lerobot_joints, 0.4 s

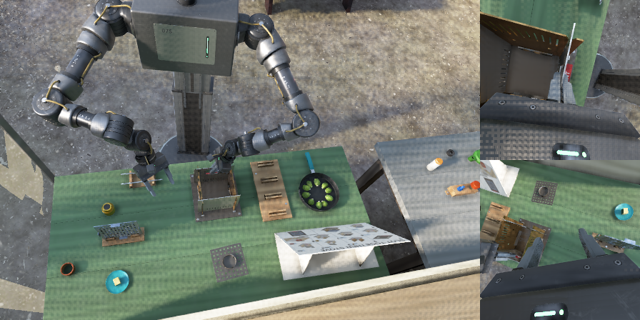R joints 74 26 -81 106 -63 -32 -65, 573 -55 318, 43 38 -82, 66 -75 0, 70. L joints 67 36 -116 110 -31 -24 -111, 395 128 122, 8 -42 -90, -98 -20 0, 2. Torso joints 944. Base. Camera 1062 110 1460, -48 9 -87, -1 99 11
{"right_j1.pos": 73.9, "right_j2.pos": 26.0, "right_j3.pos": -80.9, "right_j4.pos": 105.6, "right_j5.pos": -63.1, "right_j6.pos": -32.1, "right_j7.pos": -65.5, "right_grip.pos": 64, "left_j1.pos": 67.2, "left_j2.pos": 35.6, "left_j3.pos": -115.5, "left_j4.pos": 110.2, "left_j5.pos": -30.8, "left_j6.pos": -23.6, "left_j7.pos": -111.2, "left_grip.pos": 2, "t1.pos": 944.0, "forward.pos": 0.0, "left.pos": 0.0, "turn_left.pos": 0.0}

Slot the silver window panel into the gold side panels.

{"right_j1.pos": 73.9, "right_j2.pos": 26.0, "right_j3.pos": -80.9, "right_j4.pos": 105.5, "right_j5.pos": -63.1, "right_j6.pos": -32.1, "right_j7.pos": -65.5, "right_grip.pos": 64, "left_j1.pos": 67.3, "left_j2.pos": 35.2, "left_j3.pos": -115.5, "left_j4.pos": 109.8, "left_j5.pos": -31.3, "left_j6.pos": -23.3, "left_j7.pos": -110.7, "left_grip.pos": 27, "t1.pos": 943.9, "forward.pos": 0.2, "left.pos": 0.0, "turn_left.pos": 0.0}
